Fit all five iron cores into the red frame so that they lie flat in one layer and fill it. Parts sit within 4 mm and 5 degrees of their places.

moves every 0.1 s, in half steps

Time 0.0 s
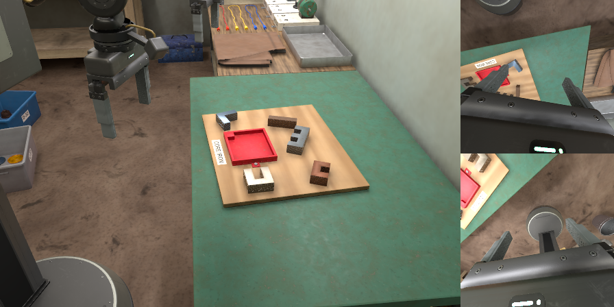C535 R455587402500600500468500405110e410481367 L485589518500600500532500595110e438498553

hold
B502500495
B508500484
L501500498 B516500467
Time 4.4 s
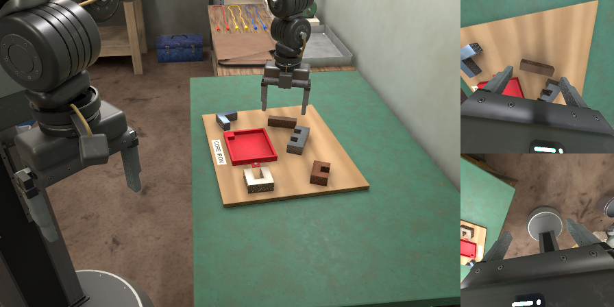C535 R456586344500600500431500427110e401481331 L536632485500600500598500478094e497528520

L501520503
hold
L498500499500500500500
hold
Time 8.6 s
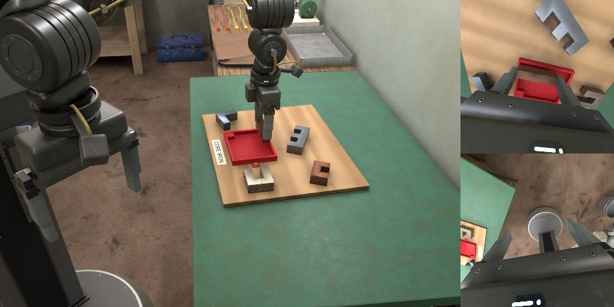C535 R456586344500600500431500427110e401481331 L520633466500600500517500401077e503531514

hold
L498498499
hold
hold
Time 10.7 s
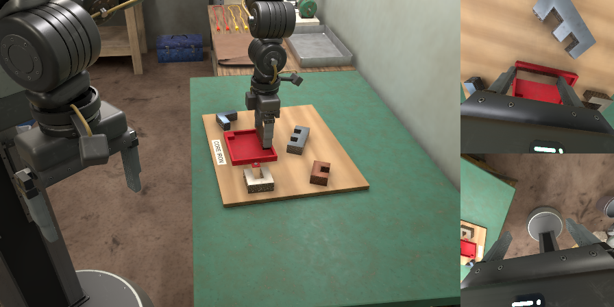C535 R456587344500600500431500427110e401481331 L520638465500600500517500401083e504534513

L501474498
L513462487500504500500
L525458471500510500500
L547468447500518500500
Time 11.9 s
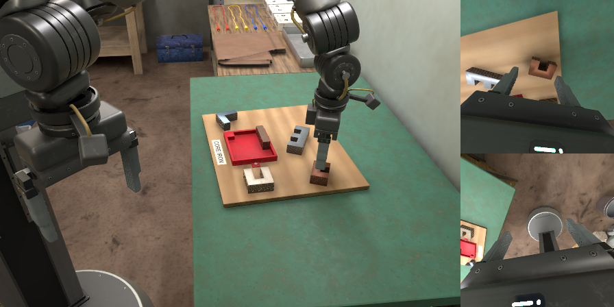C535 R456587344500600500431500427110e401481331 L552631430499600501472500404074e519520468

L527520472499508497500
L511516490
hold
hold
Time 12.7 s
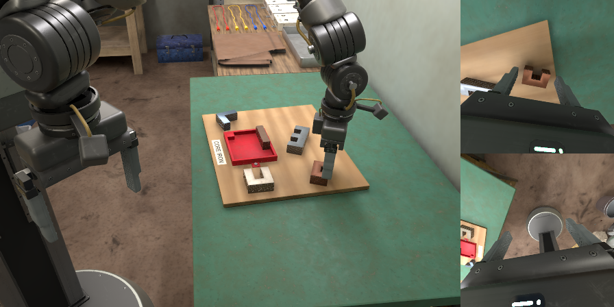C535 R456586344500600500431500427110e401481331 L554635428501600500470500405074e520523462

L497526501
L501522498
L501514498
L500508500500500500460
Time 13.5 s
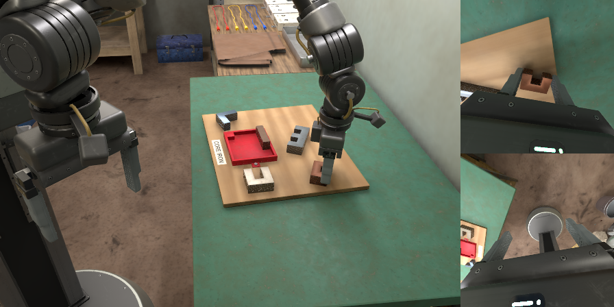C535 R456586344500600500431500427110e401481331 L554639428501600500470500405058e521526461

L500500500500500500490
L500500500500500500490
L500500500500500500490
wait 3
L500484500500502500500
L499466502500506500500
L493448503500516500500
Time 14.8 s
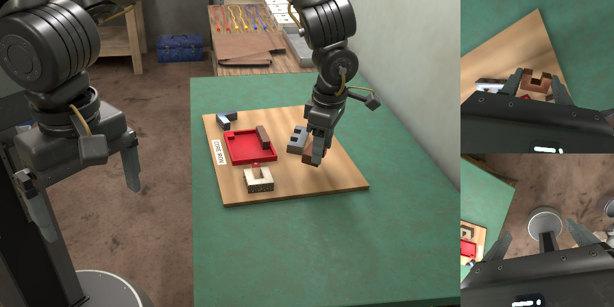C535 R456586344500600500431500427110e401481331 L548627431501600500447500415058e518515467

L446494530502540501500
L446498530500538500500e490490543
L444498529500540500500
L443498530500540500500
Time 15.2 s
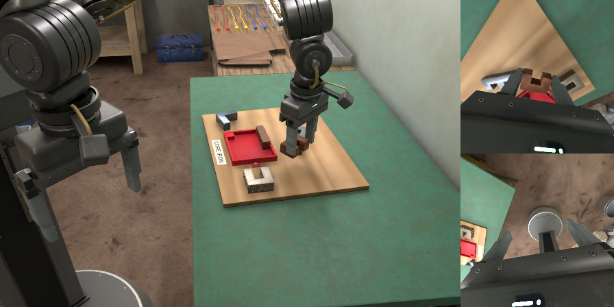C535 R456586344500600500431500427110e401481331 L537627437501600500426500433058e515513476

L444498529502540501500
L444498529501538503500
L444498529499538502500
L443498530500538500500
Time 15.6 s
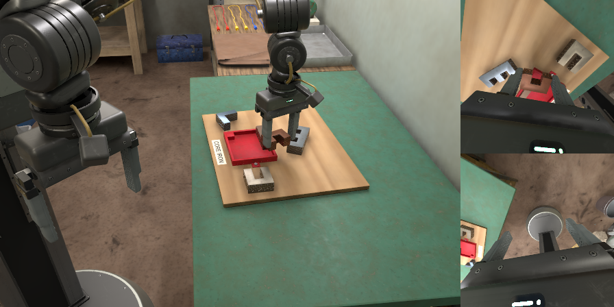C535 R456587344500600500431500427110e401481331 L526627443500600500410500456058e513511483

L443500530500540500500
L443506530502536501500
L447512528502530501500
L461518521502518501500
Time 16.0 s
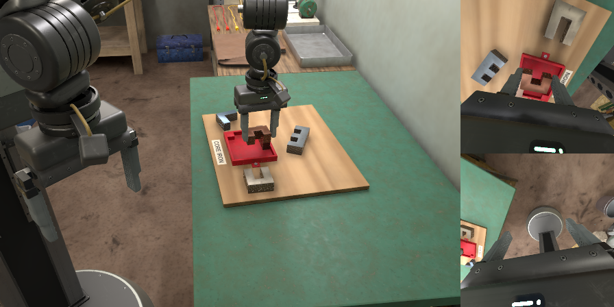C535 R456586344500600500431500427110e401481331 L515628449500600500402500480058e511512490

L482518510
L493512503
L500504500500500500500
hold
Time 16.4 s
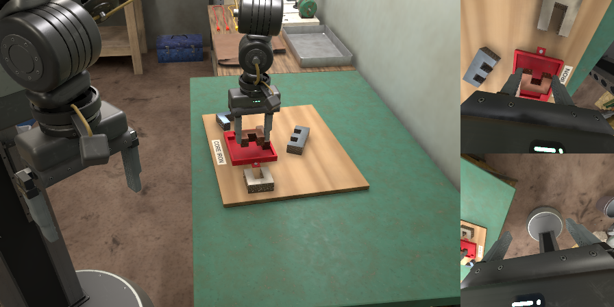C535 R456587344500600500431500427110e401481331 L513631450500600500401500483058e511514490

hold
hold
L500500500
L500502500
L500506500
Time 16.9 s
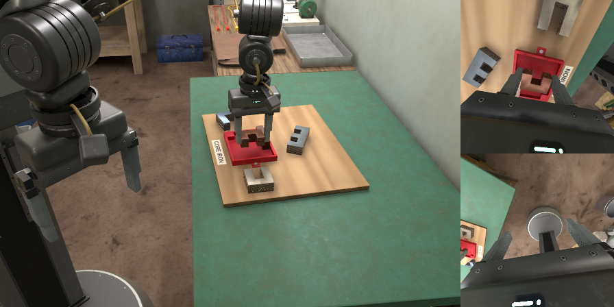C535 R456586344500600500431500427110e401481331 L513631451500600500401500483058e511514490

L498510499
L498516499
L498518499
L500518500
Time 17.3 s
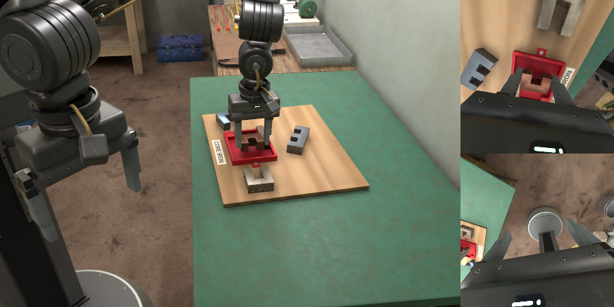C535 R456586344500600500431500427110e401481331 L513635450500600500401500483058e513517489

L500518500
L500514500
L500510500
hold
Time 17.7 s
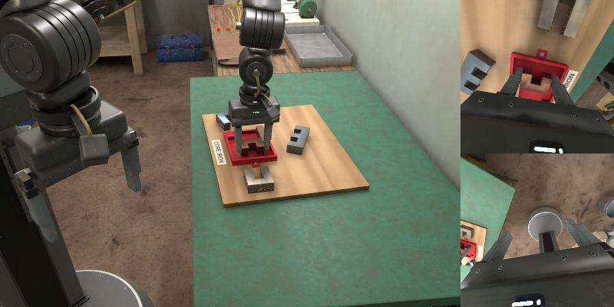C535 R456586344500600500431500427110e401481331 L513638450500600500401500483058e514519488

L498500499
hold
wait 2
L499500502499500502510
L499500502499500502506
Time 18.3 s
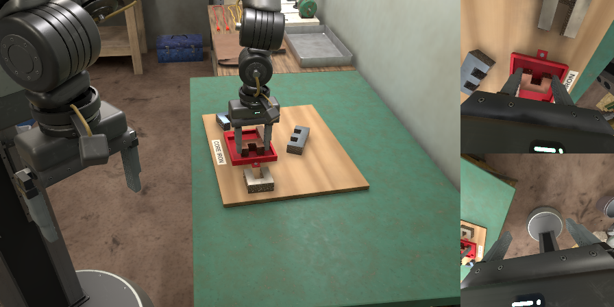C535 R456587344500600500431500427110e401481331 L513638450500600500401500483058e514519489

L500502500500500500500
L498502499
L498498499
L500486500
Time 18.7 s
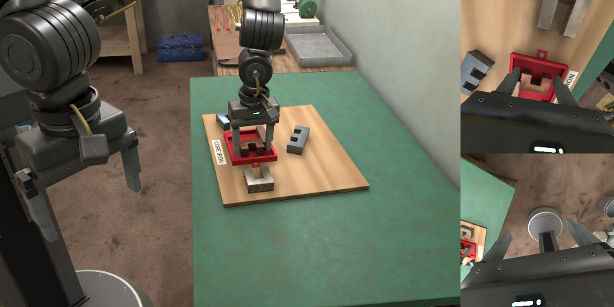C535 R456587344500600500431500427110e401481331 L513638450500600500401500483064e514519488

L501474498
L503462483
L508460465
L518468433500502500500
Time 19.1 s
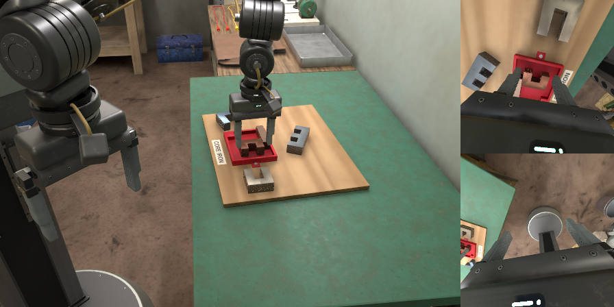C535 R456586344500600500431500427110e401481331 L514632447500600500401500483064e513514487

L525484412500502500465
L526498403502502501500
L522510412500502500500
L515518439500502500500
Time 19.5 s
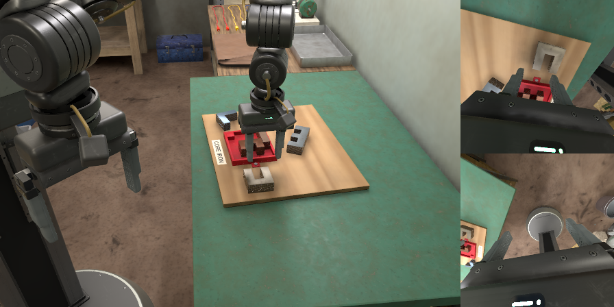C535 R456587344500600500431500427110e401481331 L519631429500600501401500484047e516512467

L509522468
L504514486
hold
L500500500
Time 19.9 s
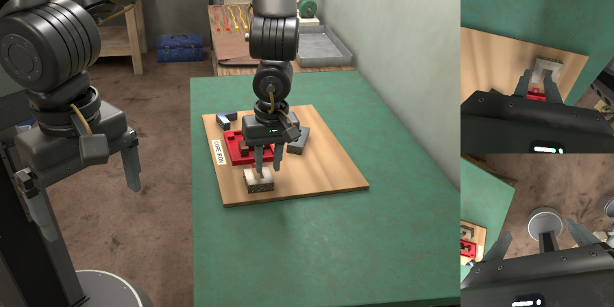C535 R456586344500600500431500427110e401481331 L520634425500600500401500485029e518514462

hold
hold
L499510502
L497520501
L497526501
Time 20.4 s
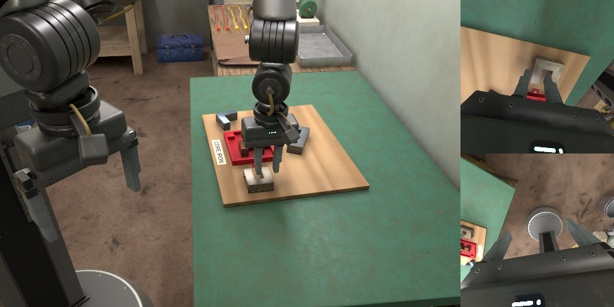C535 R456586344500600500431500427110e401481331 L519636425500600500401500485029e518515461

L501522498
L500514500
L500506500500500500472
hold
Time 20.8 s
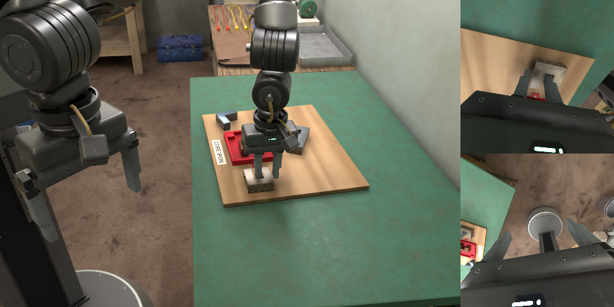C535 R456586344500600500431500427110e401481331 L520639425500600500401500485029e519518460

L500502500
hold
hold
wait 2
L500484500500498500500
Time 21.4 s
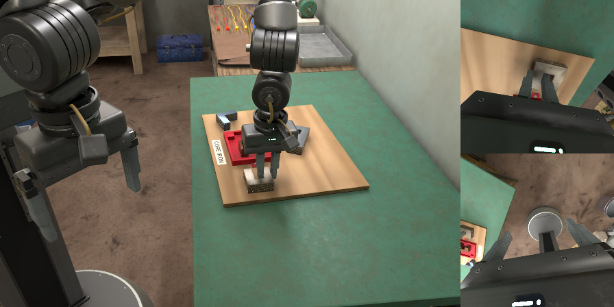C535 R456586344500600500431500427110e401481331 L520639425500600500401500485018e519518460

L500468500500494500500
L496452502500482500500
L496446507500468500500
L493454519500460500500
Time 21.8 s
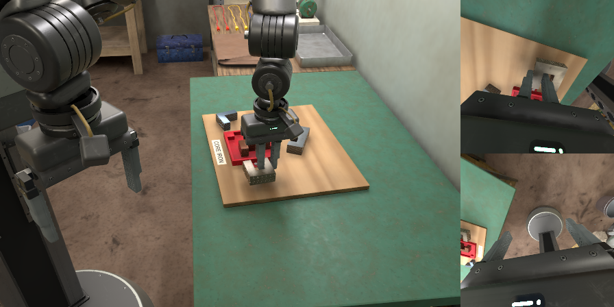C535 R456587344500600500431500427110e401481331 L519631426500600500404500473018e517512464

L491468530500458500500
L492482540500460500500
L491488541500460500500
L490494543500460500500
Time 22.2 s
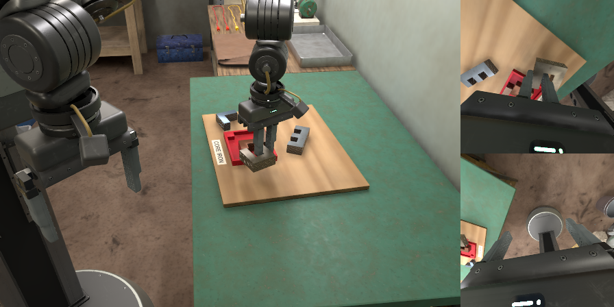C535 R456587344500600500431500427110e401481331 L518627433500600500415500447018e515510473

L488496542500460500500
L488498542500460500500
L490498543500460500500
L488498545500458500500
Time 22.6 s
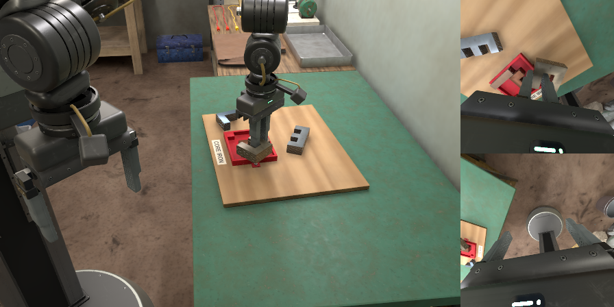C535 R456586344500600500431500427110e401481331 L516627442500600500434500425018e513511483

L490498543500460500500
L488498542500460500500
L488498542500460500500
L488498542500460500500
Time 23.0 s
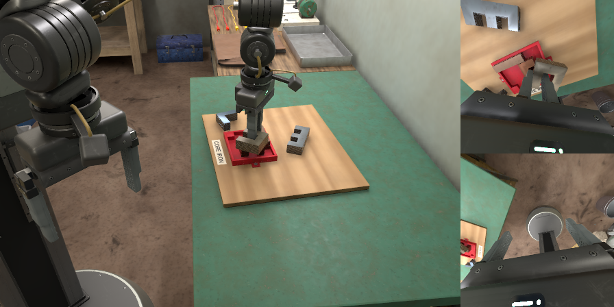C535 R456586344500600500431500427110e401481331 L514627450500600500458500409018e509514494

L490498543500460500500
L490498543500460500500
L490498543500458500500
L488498542500458500500
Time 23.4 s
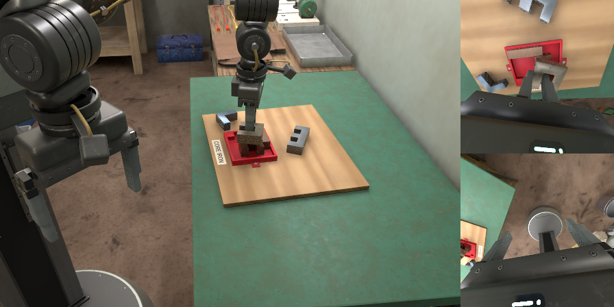C535 R456587344500600500431500427110e401481331 L512627459500600500486500401018e505517505

L488500542500460500500
L487504546500462500500
L487510546500466500500
L491516537500478500500
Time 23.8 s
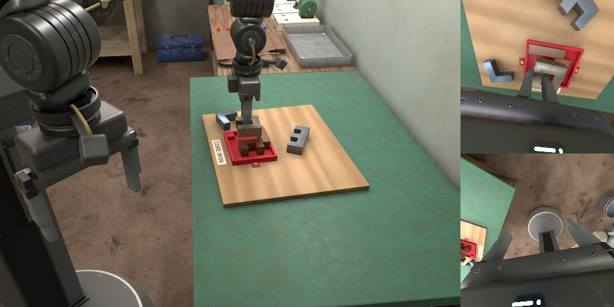C535 R456586344500600500431500427110e401481331 L509628468500600500513500401018e499517513

L496518518
L499512506
L500504500500500500500
hold
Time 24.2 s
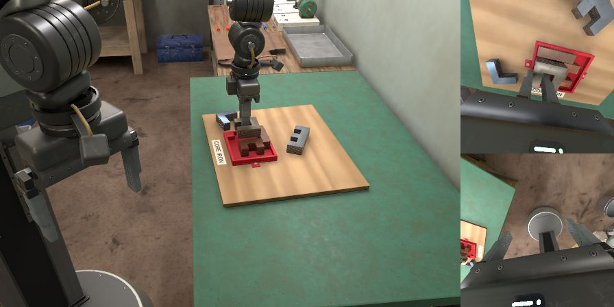C535 R456587344500600500431500427110e401481331 L509631471500600500516500401018e499519514

hold
L498496499
hold
hold
L499496497
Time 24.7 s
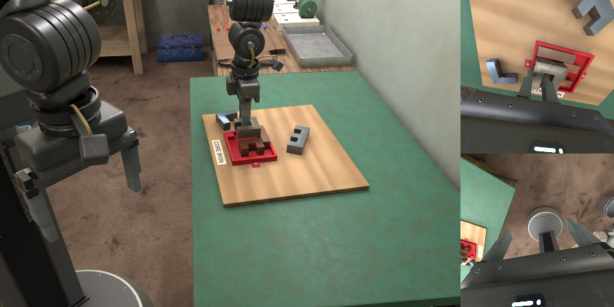C535 R456587344500600500431500427110e401481331 L509631471500600500517500401018e499519514

hold
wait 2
L498500499
L498502499
L498506499
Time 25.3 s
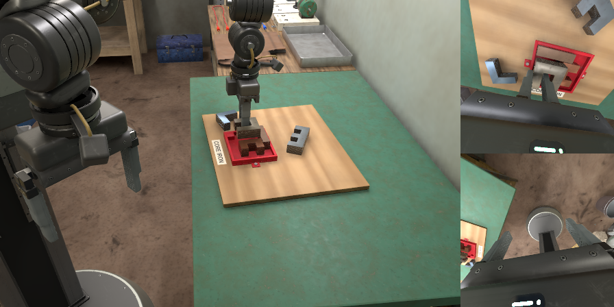C535 R456586344500600500431500427110e401481331 L509631471500600500517500401018e499519514

L500510500
L500514500
L499518502
L497520501
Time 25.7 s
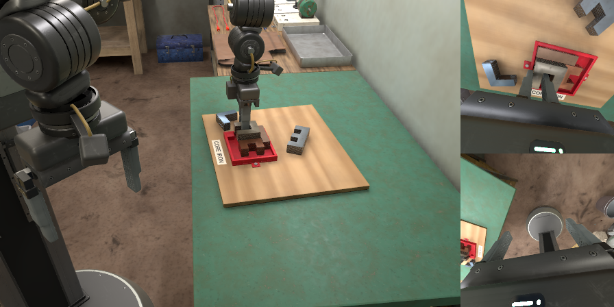C535 R456586344500600500431500427110e401481331 L509634471500600500517500401018e499523515

L498518499
L499512497
L500508500
L500504500
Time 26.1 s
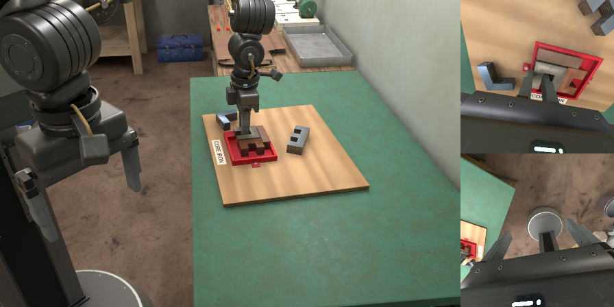C535 R456586344500600500431500427110e401481331 L509638471500600500517500401018e500527516

hold
hold
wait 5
L500502500500500500510
L500502500500500500506
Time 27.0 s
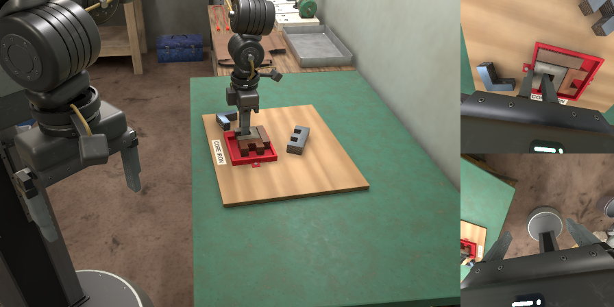C535 R456586344500600500431500427110e401481331 L509638471500600500517500401018e500527516

hold
hold
L500494500
L498482499
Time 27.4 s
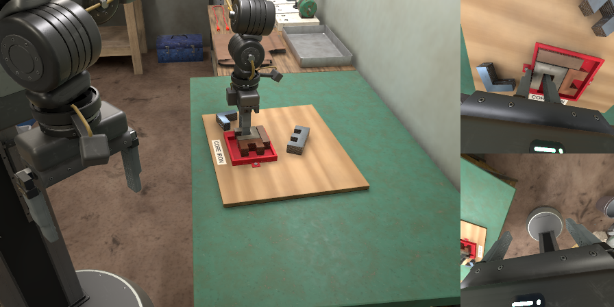C535 R456587344500600500431500427110e401481331 L509637471500600500517500401024e500527516

L493470503500496500500
L485460512500492500500
L471464527500486500500
L454474547500478500500
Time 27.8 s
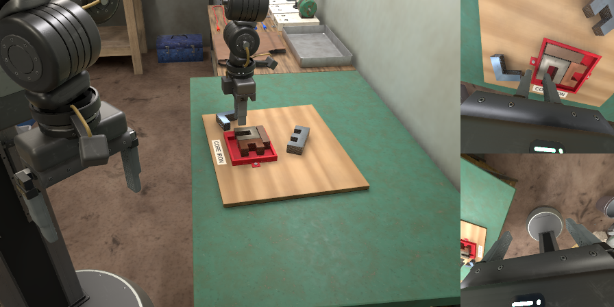C535 R456587344500600500431500427110e401481331 L505631474500600500524500403024e497517515

L441490560500474500540
L441502560500474500540
L454514547500480500540
L472520530500488500538
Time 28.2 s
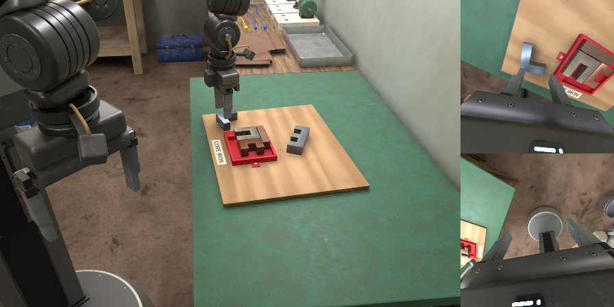C535 R456586344500600500431500427110e401481331 L494632485501600500539500408057e490510519

L487518513
hold
L500502500
hold
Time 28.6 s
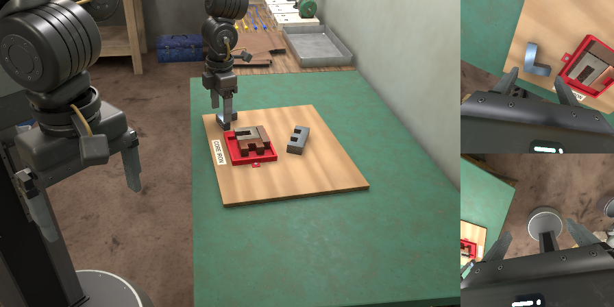C535 R456586344500600500431500427110e401481331 L494633486500600500540500408074e490511519

hold
hold
hold
L499510502
L497520501500498500500
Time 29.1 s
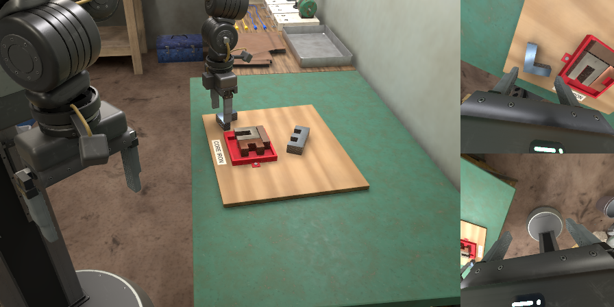C535 R456586344500600500431500427110e401481331 L494634486500600500540500408074e490512520

L497526501
L500524500
L500516500
L500506500500500500460
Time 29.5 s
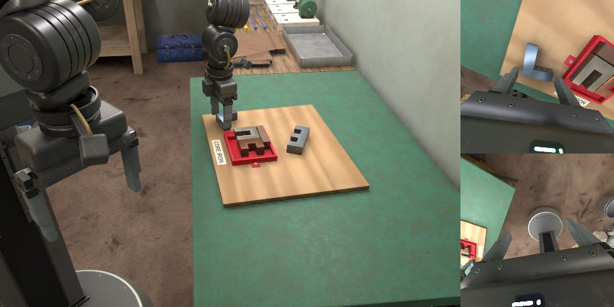C535 R456586344500600500431500427110e401481331 L493639486500600500540500409074e492517520

L500502500500500500460
L500502500500500500460
L500502500500500500460
L500502500500500500490
L500502500500500500490
L500502500500500500490
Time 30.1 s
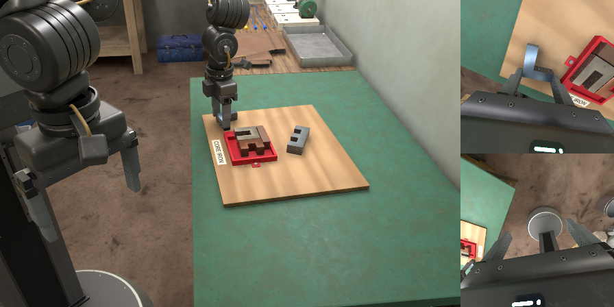C535 R456586344500600500431500427110e401481331 L494639486500600500541500409058e492517520

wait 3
L498488499
L499472497500502500500
L503450492500508500500
L503436480500514500500
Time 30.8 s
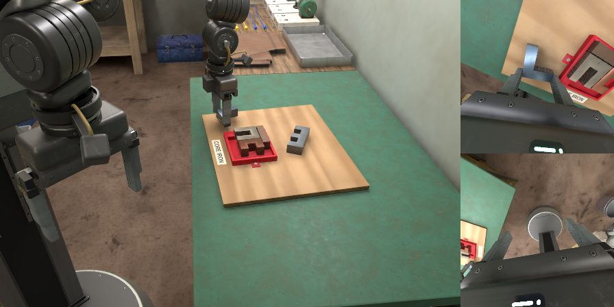C535 R456587344500600500431500427110e401481331 L494634486500600500539500408058e490512520

L510446450500518500500
L518466422500520500500e533506466
L523488406500520500500e556538460
L522500408500520500500e561550456
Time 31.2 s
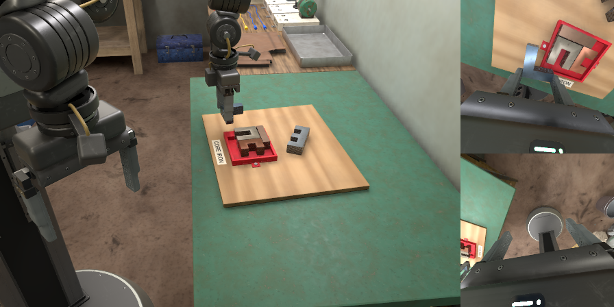C535 R456586344500600500431500427110e401481331 L497626473500600500526500403058e495511514

L519508420500516500500e558552453
L515514439498512499500
L507516462
L503516483
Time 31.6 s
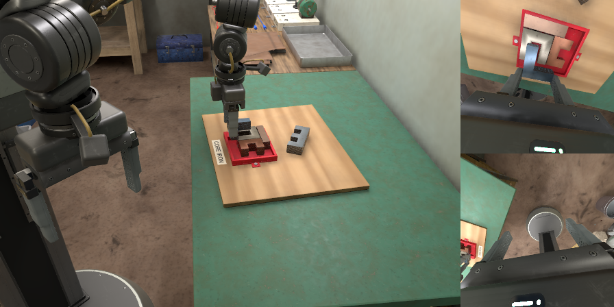C535 R456586344500600500431500427110e401481331 L500629460500600500517500402058e505519506

hold
L501502498
hold
hold
